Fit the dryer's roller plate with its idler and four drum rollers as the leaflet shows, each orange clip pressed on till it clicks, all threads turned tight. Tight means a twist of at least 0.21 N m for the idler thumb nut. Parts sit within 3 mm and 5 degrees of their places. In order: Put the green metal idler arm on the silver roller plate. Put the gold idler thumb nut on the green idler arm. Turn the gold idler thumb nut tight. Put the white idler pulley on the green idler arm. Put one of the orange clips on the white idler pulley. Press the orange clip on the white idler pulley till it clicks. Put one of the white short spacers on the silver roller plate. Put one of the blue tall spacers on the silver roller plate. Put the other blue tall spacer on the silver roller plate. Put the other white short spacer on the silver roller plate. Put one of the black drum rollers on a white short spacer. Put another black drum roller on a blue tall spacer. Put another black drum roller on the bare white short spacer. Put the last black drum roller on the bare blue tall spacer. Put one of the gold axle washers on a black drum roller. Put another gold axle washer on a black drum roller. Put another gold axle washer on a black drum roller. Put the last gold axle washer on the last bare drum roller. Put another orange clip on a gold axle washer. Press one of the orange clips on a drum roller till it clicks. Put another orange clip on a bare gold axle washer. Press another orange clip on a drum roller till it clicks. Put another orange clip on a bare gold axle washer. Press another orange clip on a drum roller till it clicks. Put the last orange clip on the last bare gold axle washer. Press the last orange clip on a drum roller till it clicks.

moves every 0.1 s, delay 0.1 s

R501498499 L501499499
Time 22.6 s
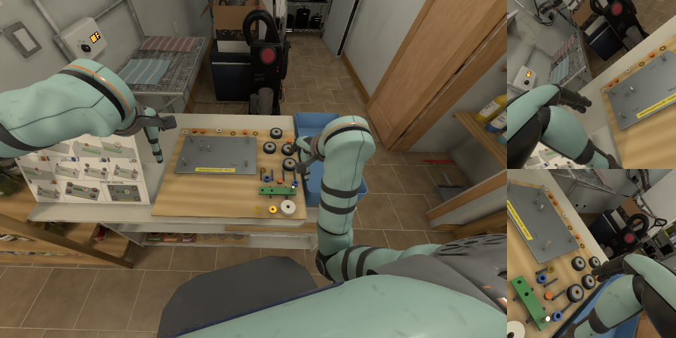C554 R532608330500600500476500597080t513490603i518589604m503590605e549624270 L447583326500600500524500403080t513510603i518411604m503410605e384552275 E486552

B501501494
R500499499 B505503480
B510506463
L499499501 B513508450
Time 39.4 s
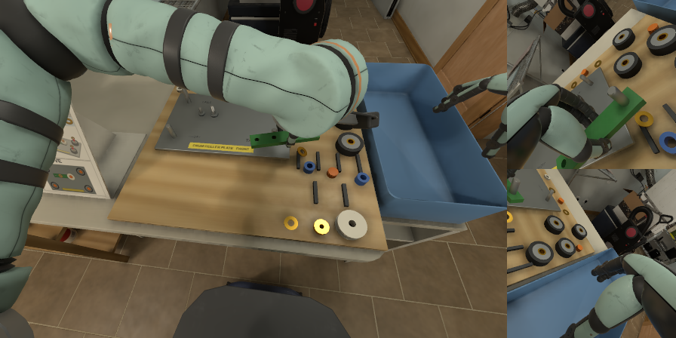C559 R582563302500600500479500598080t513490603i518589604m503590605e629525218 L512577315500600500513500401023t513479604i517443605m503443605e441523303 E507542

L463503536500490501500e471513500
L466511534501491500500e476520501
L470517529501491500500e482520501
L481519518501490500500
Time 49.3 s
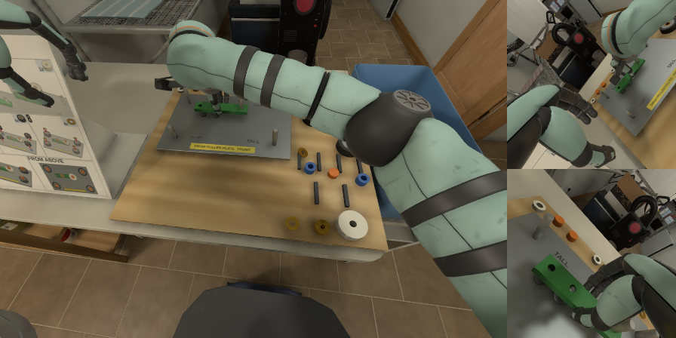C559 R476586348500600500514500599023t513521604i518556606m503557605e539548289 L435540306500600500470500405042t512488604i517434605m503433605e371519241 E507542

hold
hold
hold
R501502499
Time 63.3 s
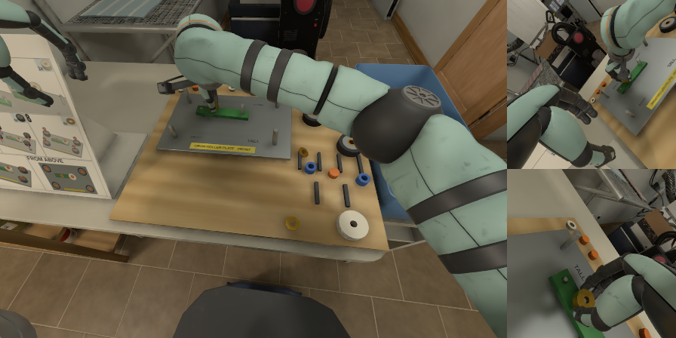C559 R471585348499600499491501600019t513522604i520554606m503555605e540547289 L435539306500600500470500405042t512488604i517434605m503433605e371519242 E507542

R501498497500509499500
hold
hold
Rt501508498i499493498m500497499
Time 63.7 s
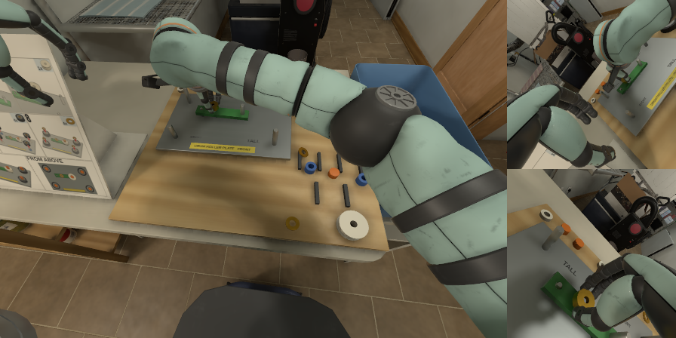C559 R471585348500600500515500599019t513522604i520554606m503555605e533545287 L435539306500600500470500405042t512488604i517434605m503433605e371519241 E507542

Rt499500500i500499500m500499500
Rt500499500i500501500m500501500
Rt500498500i500501500m500502500
Rt500498500i500502500m500502500
Rt500497500i500502500m500502500
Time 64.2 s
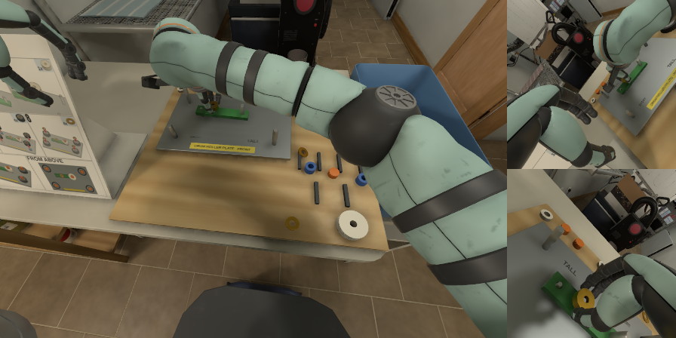C559 R471585348500600500515500599023t513521604i520556607m503557605e533545287 L435539306500600500470500405042t512488604i517434605m503433605e371519242 E507542

Rt500496500i499507499m500505500
Rt500498500i499507498m500504500
Ri498504499
Ri499500500
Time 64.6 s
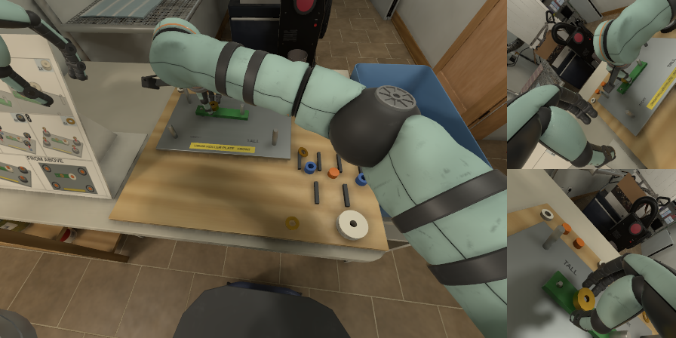C559 R471585348500600500515500599031t513517604i519562606m503561605e533545287 L435539306500600500470500405042t512488604i517434605m503433605e371519242 E507542

R501498499500488500500
R501498499500467500500
R502499498500454500500
R502498498500449501500
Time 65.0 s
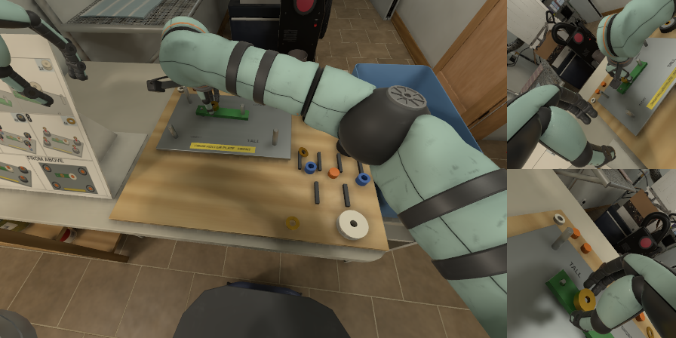C559 R471585348501600500491500600032t513517604i518562606m503562605e539547289 L435539306500600500470500405042t512488604i517434605m503433605e372519242 E507542

R502498499500448501500
R502498500500448501500
R501498499500451501500
R500498499500455501500
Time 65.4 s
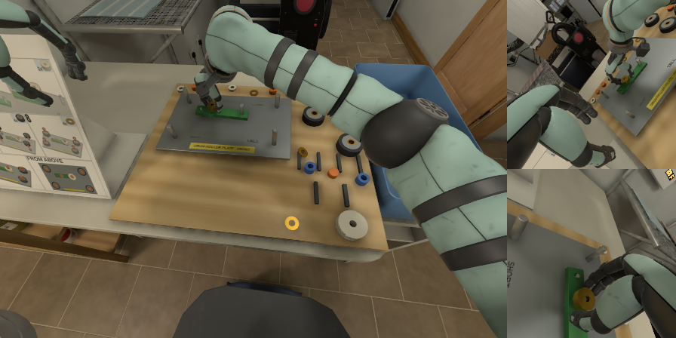C559 R471585348501600500423501564032t513517604i518562606m503562605e547553290 L435539306500600500470500405042t512488604i517434605m503433605e371519241 E507542

R501498499500460501500
R501499497501476500500
R501499497501492500500
R502498498
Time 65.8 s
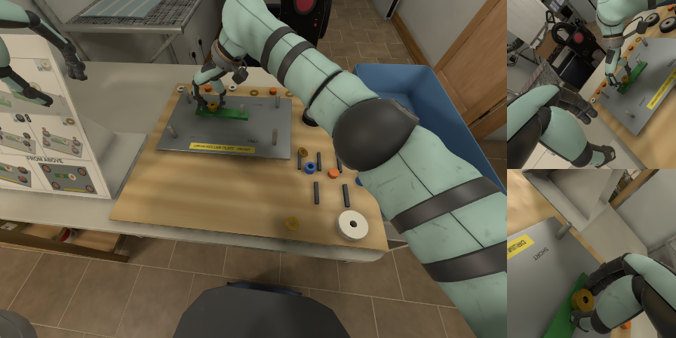C559 R471585348500600500401500514032t513517604i518562606m503562605e535549287 L435539306500600500470500405042t512488604i517434605m503433605e371519241 E507542

hold
hold
hold
Rt500504501i499494500m500495500
R501498497
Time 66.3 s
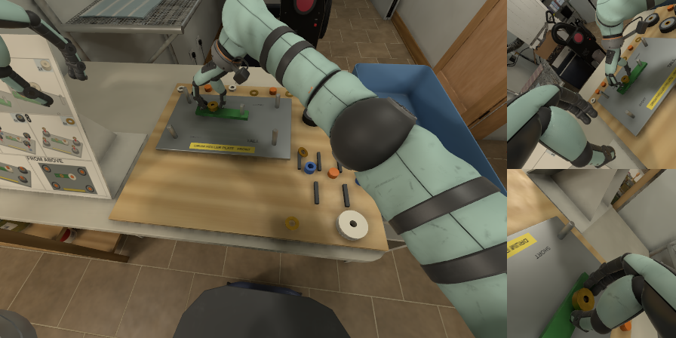C559 R471585348500600500401500513032t513517604i518562606m503562605e535549287 L435539306500600500470500405042t512488604i517434605m503433605e371519241 E507542

Rt500504500i500494500m500495500
Rt500503500i500493500m500495500
Rt500501500i500498500m500495500
Ri500499499m500495500
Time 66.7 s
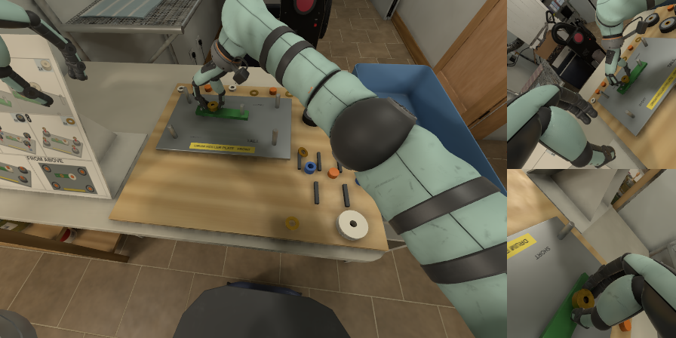C559 R471585348500600500401500513023t513520605i518556606m503556605e535549287 L435539306500600500470500405042t512488604i517434605m503433605e371519242 E507542

Rt500504499i500494498m500499499
Rt501511497i500490497m500498498
Rt501515496i499489497m500497498
Rt501514497
R502497498500510500500m500496499
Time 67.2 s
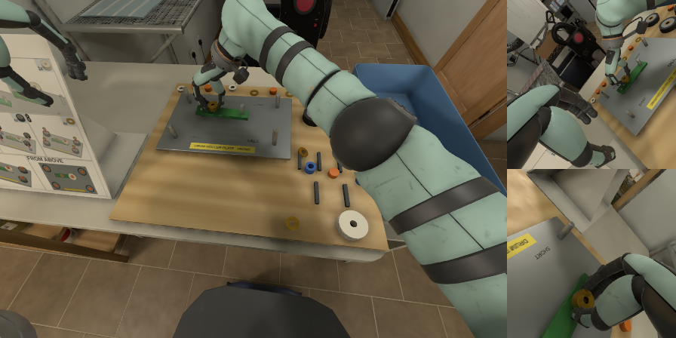C559 R471585348500600500401500513021t513521604i518554605m503554605e535549287 L435539306500600500470500405042t512488604i517434605m503433605e371519242 E507542

R502497499500526500500i500489497
R502498498500538500500t501515496i500488497
R502498497500545500500t501516495i499487496m501495498e523498504
R502498498500549500500t501517495
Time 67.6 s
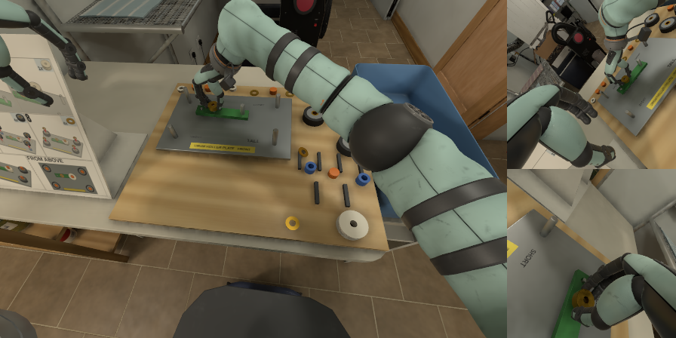C559 R471585348501600500408501539020t513521605i518554606m503554605e544553289 L435539306500600500470500405042t512488604i517434605m503433605e371519242 E507542

R501498498500551501500t502516495m500493497
R501498498501552501500
R501498498500552500500i499486496
R502498498500549499500
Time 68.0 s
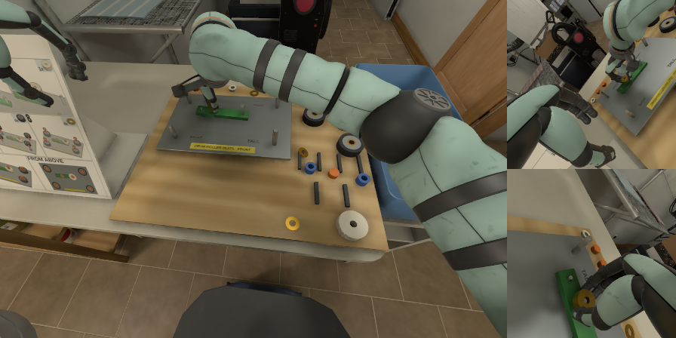C559 R471585348499600500468500595020t512522604i518555606m503555605e544548290 L435540306500600500470500405042t512488604i517434605m503433605e371519241 E507542

R501498497501530499500
R501498497501510499500
hold
hold
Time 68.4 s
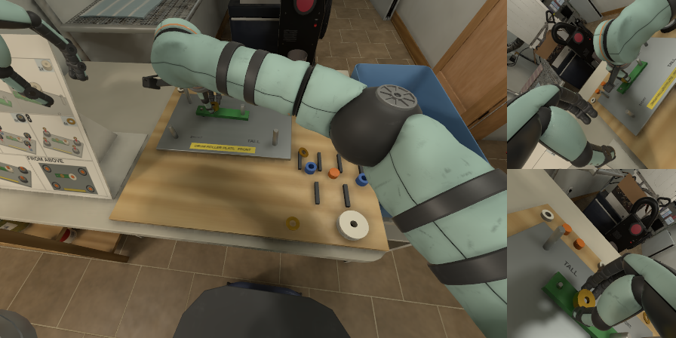C559 R471585348500600500514500599020t512522604i518554606m503555605e534545287 L435540306500600500470500405042t512488604i517434605m503433605e372519242 E507542

Rt502512497i499489497m501495499
Rt500504499i500496499m500498499
Rt500499500i500501500m500501500
Rt500499500i500501500
Rt500498500i500501500m500502500
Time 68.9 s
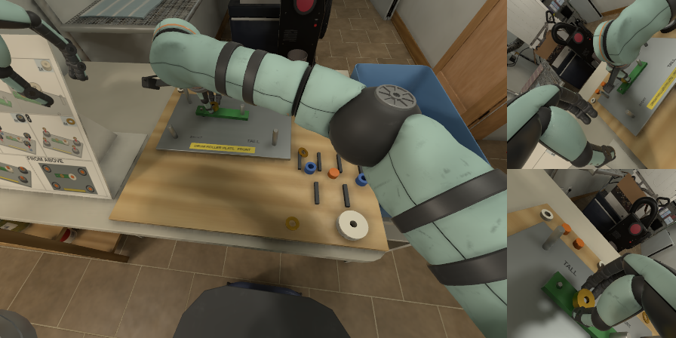C559 R471585348500600500514500599023t512521604i518556606m503556605e533545287 L435540306500600500470500405042t512488604i517434605m503433605e371519241 E507542

Rt500498500i500502500m500502500
Rt500495500i500506499m500505500
Rt500497500i499507499
Ri499504499
Ri499500500m501501500
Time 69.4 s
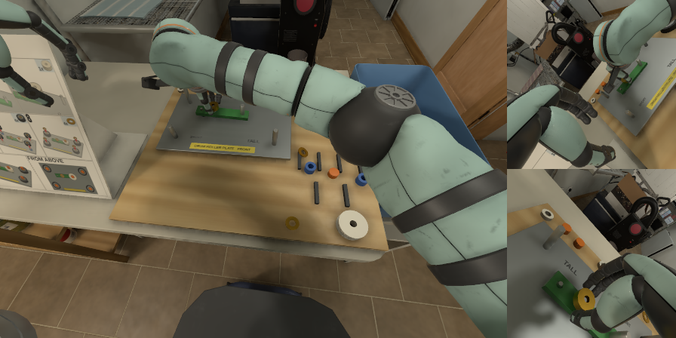C559 R471585348500600500514500599031t512517604i518562606m503561605e533545287 L435540306500600500470500405042t512488604i517434605m503433605e371519242 E507542

R501498498500497500500i500498500
R501498498500478501500
R502498499500459501500e534508509
R503499499500450500500
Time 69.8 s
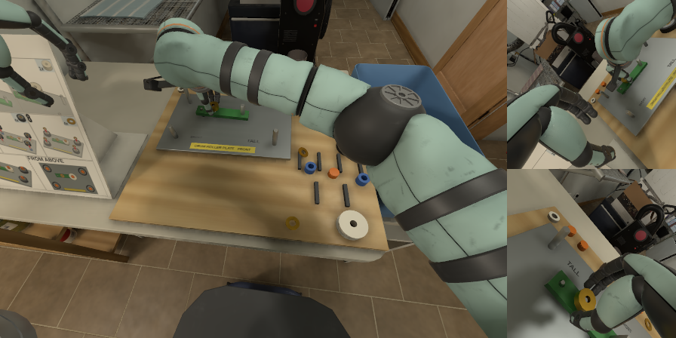C559 R471585348500600500500500600032t512517604i518562606m504562605e537546288 L435540306500600500470500405042t512488604i517434605m503433605e372519242 E507542

R502499499500448500500
R501498499500448501500
R501498499500449501500
R501498499500453501500
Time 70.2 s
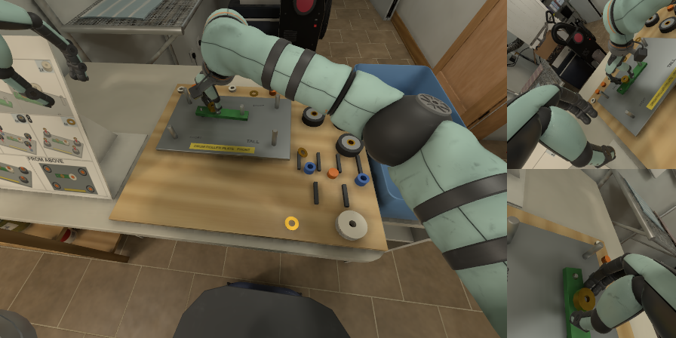C559 R471586348501600500430501571032t512517604i518562606m504562605e547551290 L435540306500600500470500405042t512488604i517434605m503433605e371519242 E507542

R501498499500457501500
R501499498501468501500
R500499497501485500500
R501498497500496500500
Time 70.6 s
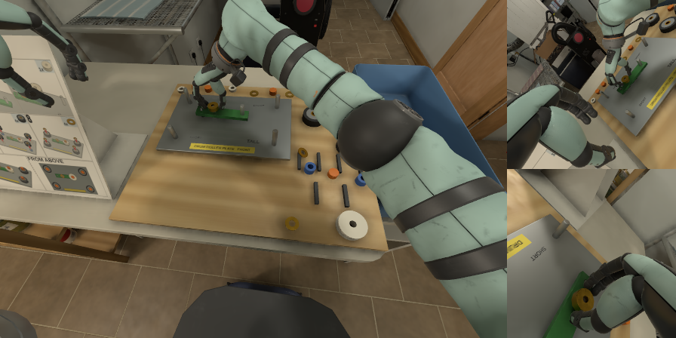C559 R471586348500600500401500517032t512517604i518562606m504562605e537550288 L435540306500600500470500405042t512488604i517434605m503433605e371519241 E507542

R502498497
hold
Rt501505500i500494500m500494500
hold
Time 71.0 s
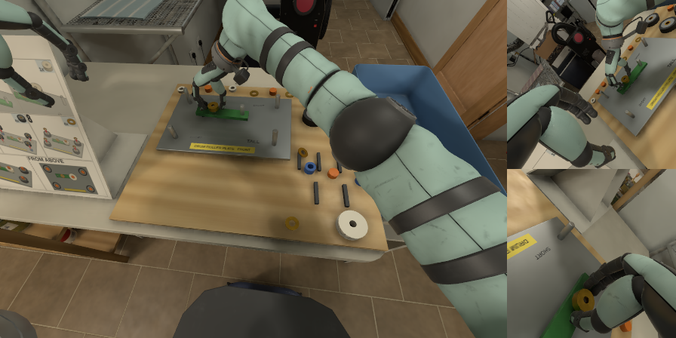C559 R471586348499600500401500513032t512517604i518562606m504562605e534549287 L435540306500600500470500405042t512488604i517434605m503433605e371519242 E507542

R502498498501510499500i500494500
R502498498501528499500t500499500i500494500m500494500
R502498497500540500500i500499500m500494500
R502499497500546501500t500501500i500497499m500499499
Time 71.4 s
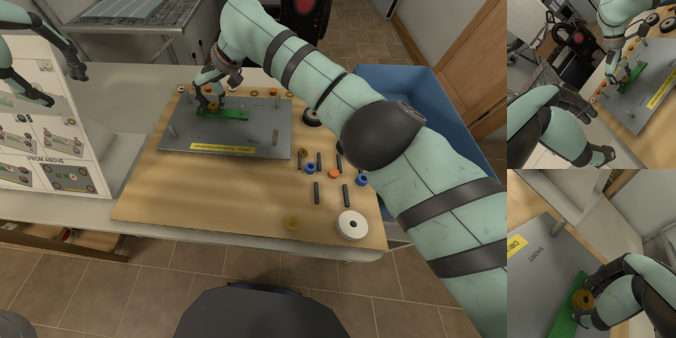C559 R471586348501600501406501533023t513520605i518557606m504556606e542552289 L435540306500600500470500405042t512488604i517434605m503433605e371519242 E507542

R502499498500550501500t501508499i499493498m500498498e509488503
R501498498500551501500t501514497i499489497m500495497
R502498499500552500500t501516495i499488496m500493497
R502497499500552500500t501514496i499488496
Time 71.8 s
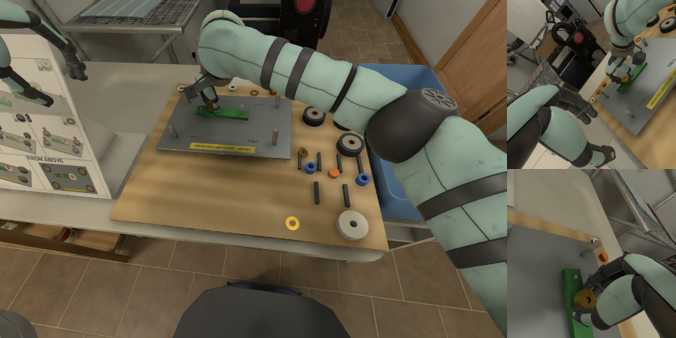C559 R471586348500600499452500588020t513523604i518555606m503556606e547548290 L435539306500600500470500405042t512488604i517434605m503433605e371519241 E507542

R503497499501547500500
R503497498501528499500i499488496
R503497498501510499500
Rt500513496
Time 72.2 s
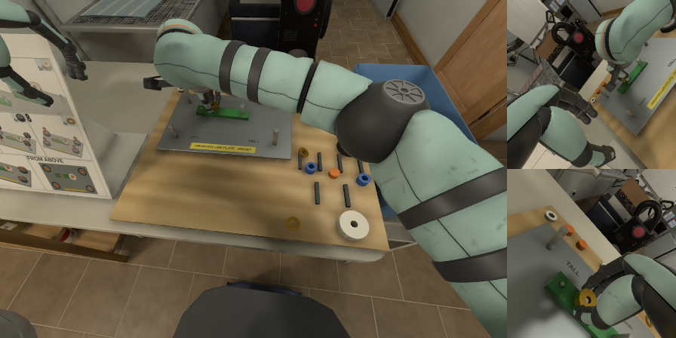C559 R471586348499600500513500599019t514523604i518555605m503556605e535544287 L435540306500600500470500405042t512488604i517434605m503433605e372519242 E507542

hold
Rt499509498i500492498m500495499
Rt500503500i500498500m500499500
Rt500499500i500501500m500501500
Rt500499500i499501500m500501500
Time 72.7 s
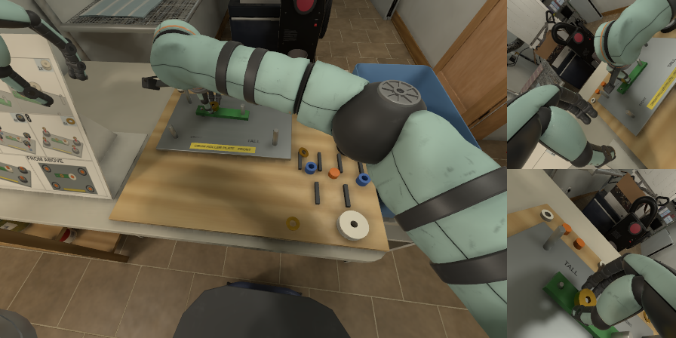C559 R471586348500600501515499599020t514523604i518555606m503556606e534544287 L435539306500600500470500405042t512488604i517434605m503433605e372519241 E507542

Rt499498499i499501499m500502499
Rt499498500i500502500m500503500
Rt499496500i500503500m500504500
Ri500503500
